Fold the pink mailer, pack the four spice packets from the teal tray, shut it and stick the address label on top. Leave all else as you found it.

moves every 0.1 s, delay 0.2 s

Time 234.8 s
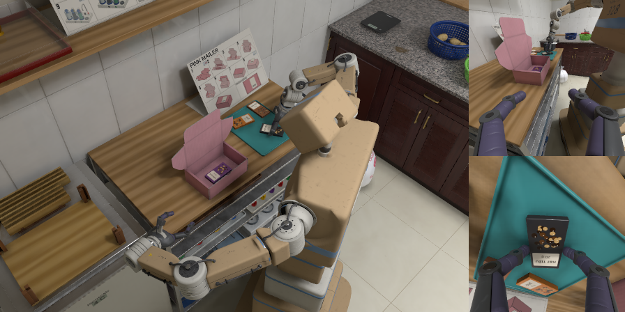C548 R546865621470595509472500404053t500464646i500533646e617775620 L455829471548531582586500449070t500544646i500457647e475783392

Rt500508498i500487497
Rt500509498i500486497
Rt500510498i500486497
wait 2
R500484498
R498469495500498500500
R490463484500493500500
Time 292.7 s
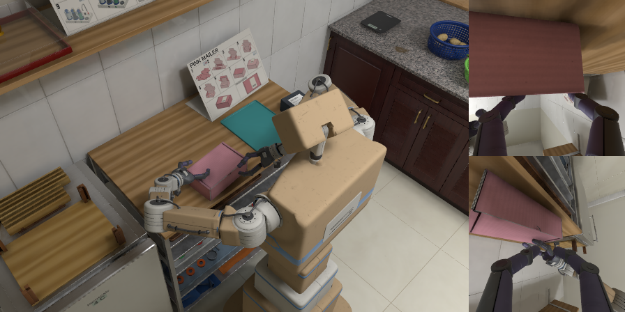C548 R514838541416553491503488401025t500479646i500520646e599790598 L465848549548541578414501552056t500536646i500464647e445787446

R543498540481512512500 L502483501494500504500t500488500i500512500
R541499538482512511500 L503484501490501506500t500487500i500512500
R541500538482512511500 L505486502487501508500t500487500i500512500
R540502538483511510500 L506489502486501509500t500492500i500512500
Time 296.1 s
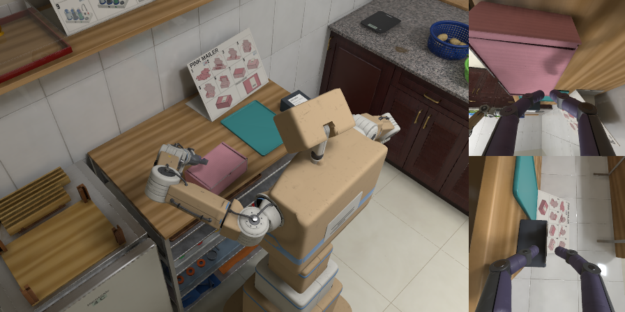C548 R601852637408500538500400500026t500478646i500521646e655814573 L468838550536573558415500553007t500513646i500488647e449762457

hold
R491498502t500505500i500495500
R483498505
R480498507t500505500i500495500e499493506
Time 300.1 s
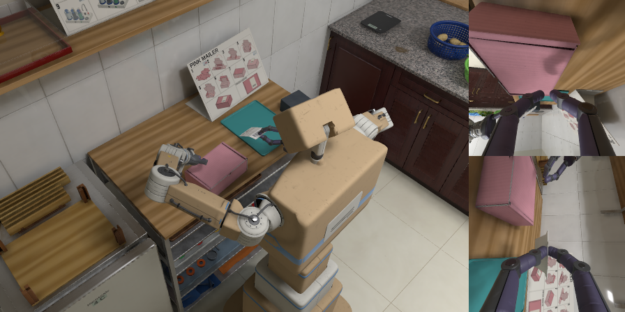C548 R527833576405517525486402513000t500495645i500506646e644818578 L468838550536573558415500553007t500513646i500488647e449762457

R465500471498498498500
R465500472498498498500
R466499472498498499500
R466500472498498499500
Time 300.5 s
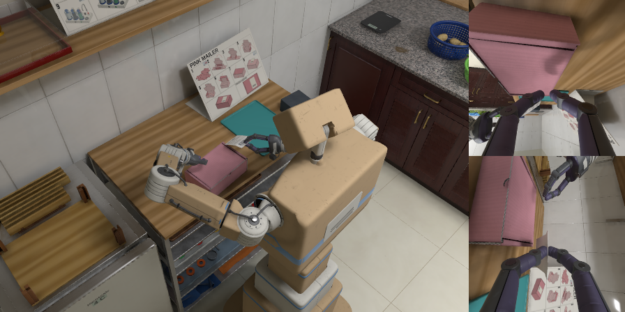C548 R512833565405519523484402515000t500495645i500506646e627832572 L468838550536573558415500553007t500513646i500488647e449762457

R465500472499498498500
R467500474499499498500
R480499483499499499500
hold
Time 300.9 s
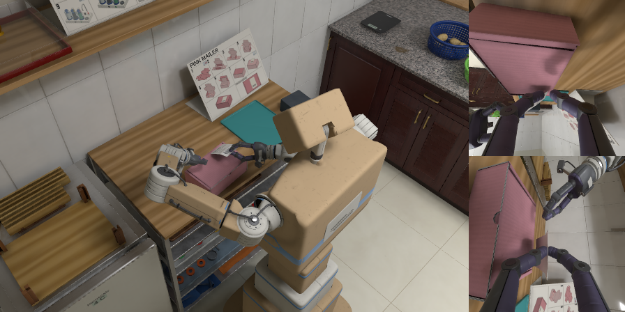C548 R495834552404522520481403517000t500495645i500506646e610839563 L468838550536573558415500553007t500513646i500488647e449762457

hold
hold
hold
hold
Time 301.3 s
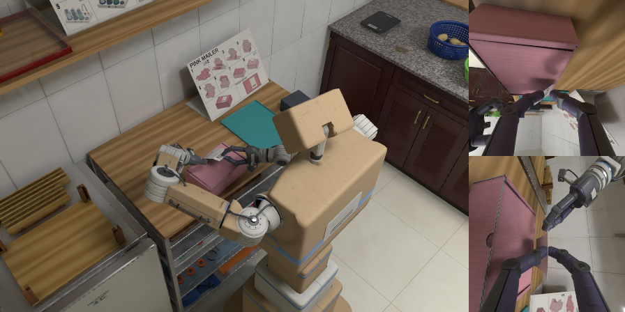C548 R493834551404522519481403517000t500495645i500506646e608839562 L468838550536573558415500553007t500513646i500488647e449762457

hold
R502499500
hold
hold
hold
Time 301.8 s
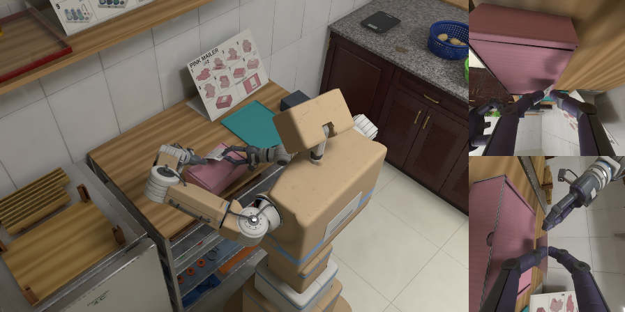C548 R493834551404522519481403517000t500495645i500506646e609839562 L468838550536573558415500553007t500513646i500488647e449762457

R503504498499500499500 L508499505
R504508497e501499502 L514500511
R503509497498500498500 L518502514
R502508499497500497500 L518504514
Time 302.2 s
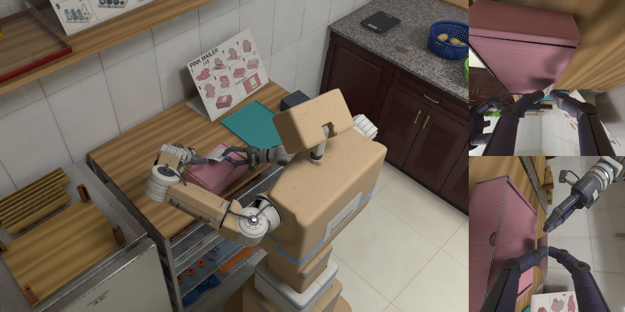C548 R494836550405524519480404519000t500495645i500506646e609839562 L471838553537573557415500553007t500513646i500488647e450762459

R502507499497500496500 L517506513
R501506499497500496500 L514508511
R501506498497500496500 L512509508
R501506499497500497500 L509508506
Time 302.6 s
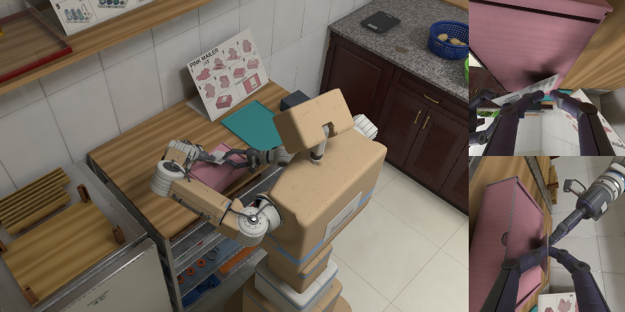C548 R494840550406529518475406522000t500495645i500506646e609839563 L477841558537573557415500553007t500513646i500488647e453765465

R501503499498500498500 L507508503
L505508502
L502507500
L501507499
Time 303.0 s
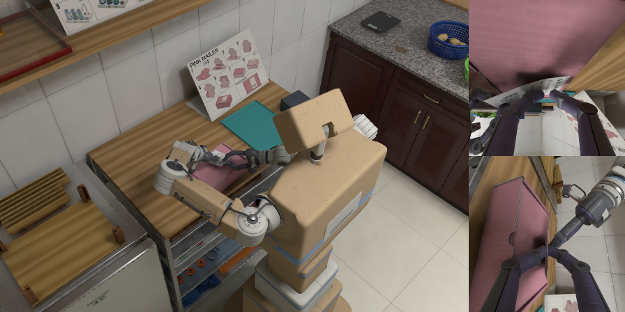C548 R494842550407533517472407525000t500495645i500506646e609838564 L480846561537573558415500553007t500513646i500488647e454768468

L501507498
L501506499
L501506498i500499500
L501508498
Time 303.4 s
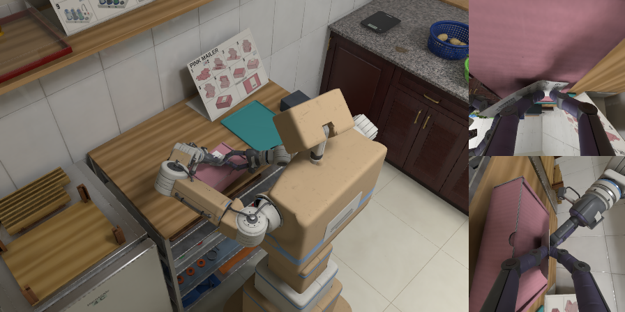C548 R494842550407533517472407525000t500495645i500506646e609838564 L480847561536573558415500553006t500512645i500489647e454770469

hold
L501508497i500498500
Lt500503502
L502508497
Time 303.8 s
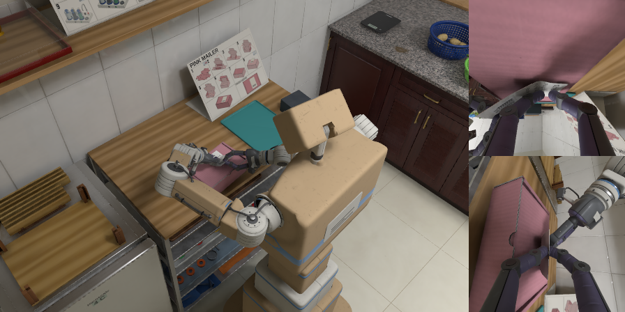C548 R494842550407533517472407525000t500495645i500506646e609838564 L480848561536572559415499553005t500510645i500488646e454770469

Lt500504503
Lt500505503
Rt500509496i500485493
Rt500503499i500495498 Lt500506503i500498501
Rt500499500i500501500 Lt500507503
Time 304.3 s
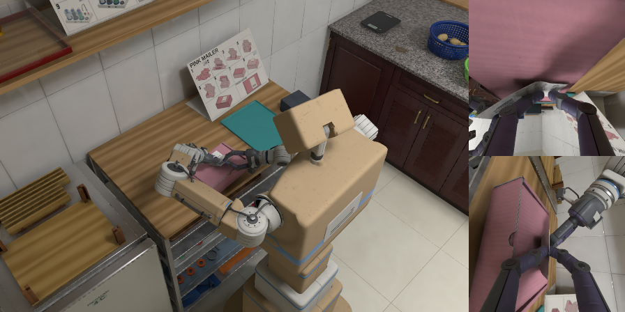C548 R494842550407533517472407525000t500495645i500506646e609838564 L480848561536572559415499553005t500510645i500488646e454770469

Rt500497500i500503500
Rt500495500i500505500 Lt500507503i500499501
Rt500490500i500508500 Lt500508503
Rt500490500
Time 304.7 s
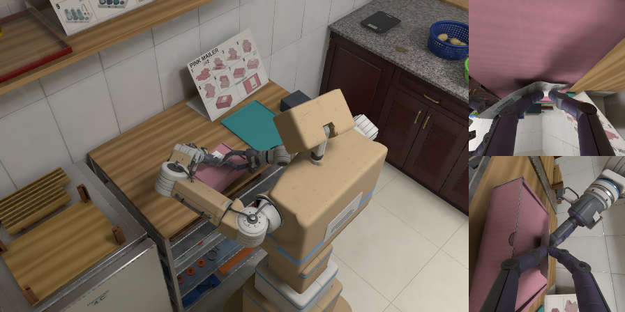C548 R494841550407532517472407525001t500491645i500509646e609838564 L480848561536572559415499553006t500511645i500488647e454770468

Rt500491500
Rt500494501 Lt500508504
hold
hold
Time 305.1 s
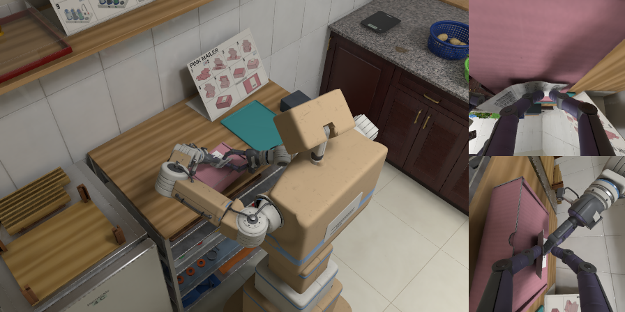C548 R494841550407532517472407525018t500481645i500515646e609838564 L480848561536572559415499553006t500511645i500488647e454770468

R500496499t500500501 Lt500509504
R499492500t500501501
R499489501t500502500
R498489501t500502500 L501509498t500510503
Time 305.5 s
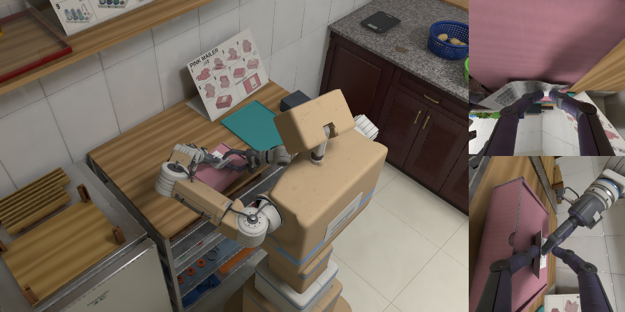C548 R494841550407532517472407525019t500480646i500516646e609838564 L480847561536572559415499553007t500511646i500488647e454770468

R499491501t500502500 Li500500499
R499493500t500503500
R500495499t500504499
Rt500505499 Lt500511504
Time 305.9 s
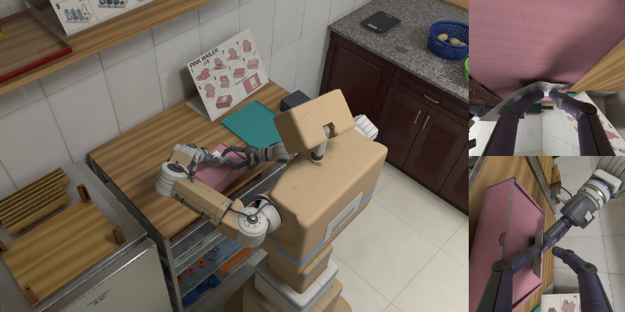C548 R494837551407533517472407525019t500480647i500516646e607837565 L480848561536572559415499553006t500511645i500488646e454770468

R501497498 Li500499501
R501496498t500506498
Lt500512504
Rt500507497
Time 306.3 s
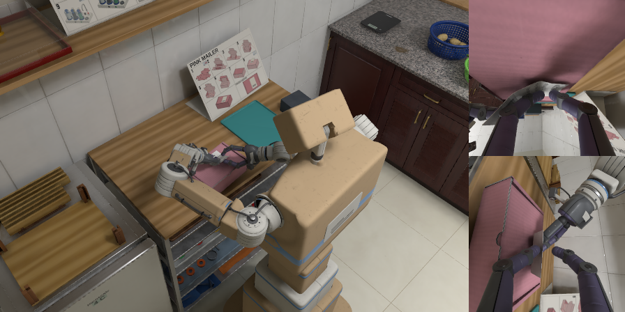C548 R493837551407533517472407525019t500480648i500516646e607837566 L480848561536572559415499553006t500512645i500489646e454770468

R502496498t500507497 Li500498501
Rt500508497 Lt500512505
hold
R501496499t500509496
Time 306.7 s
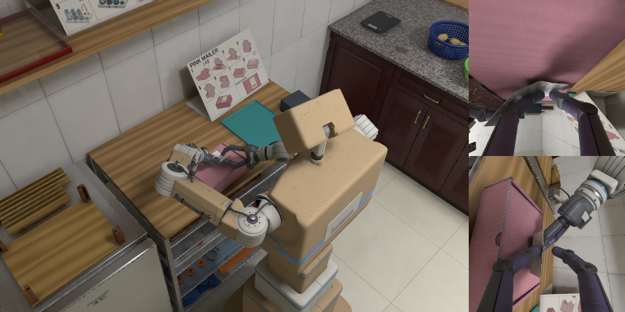C548 R493836551407533517472407525019t500480647i500516646e607837566 L480848561537572559415500553006t500512645i500489646e454770468

R501495499
Rt500509496 Li500497501
Rt500499500 Lt500512504i500499500
Rt500495502
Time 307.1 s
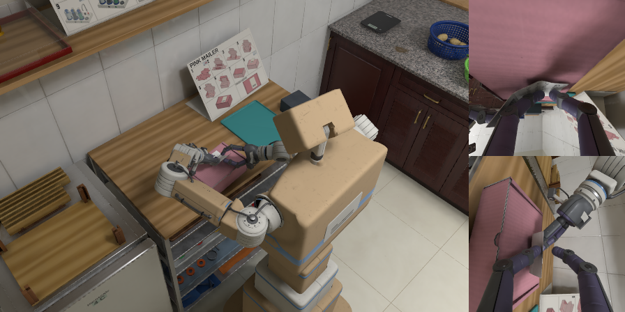C548 R493835551407532517472407525010t500489644i500516646e606837566 L480847561536572559415499553008t500512646i500487647e454770468

Li500501499
hold
Rt500499501
R501499499 Lt500511503
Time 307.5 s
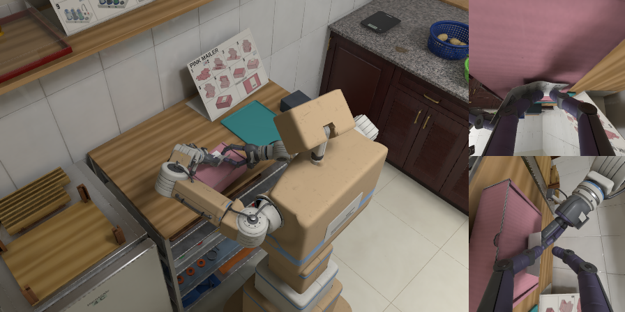C548 R493835551407532517472407525015t500484645i500516646e606837566 L480847561536572559415499553007t500512646i500488646e454770468

hold
R501497499
R502494499
R502491498 Lt500510504
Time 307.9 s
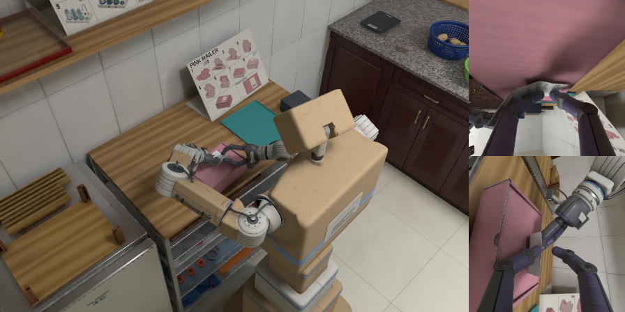C548 R493835551407532517472407525016t500484646i500516646e606837566 L480848561536572559415499553007t500512645i500488646e454770468

R502491498
R501493499
hold
R501498499
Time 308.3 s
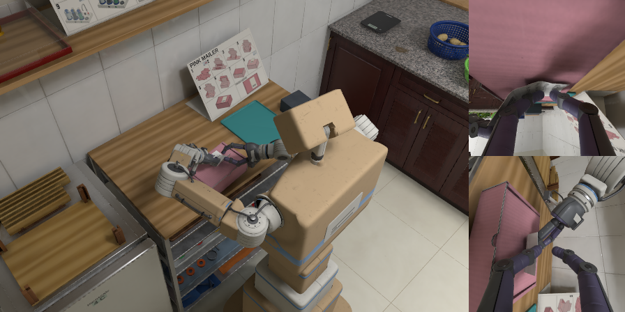C548 R494832550407532517472407525016t500484646i500516646e606837566 L480848561536572559415499553007t500512645i500488646e454770469

hold
hold
R497499503502494496500e497478529 L501497498t500509504
R494500508504490492500e491459549 L500487496
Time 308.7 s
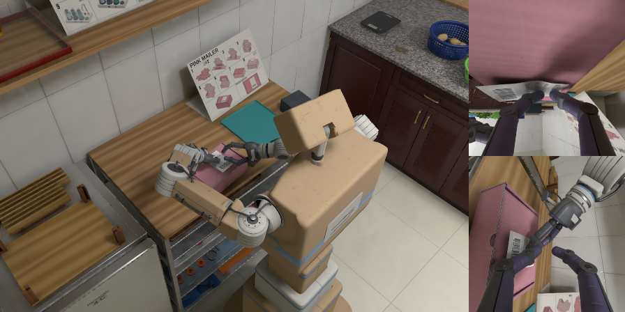C548 R494832550407532517472407525016t500484646i500516646e605837566 L480848561536572559415499553007t500512645i500488646e454770469

R494503514505488489500e486454547 L492484484
R496505513506487487500 L486489465t500495498
R496505512506487486500 L485498453t500492497
R495504512505487487500 L488505453
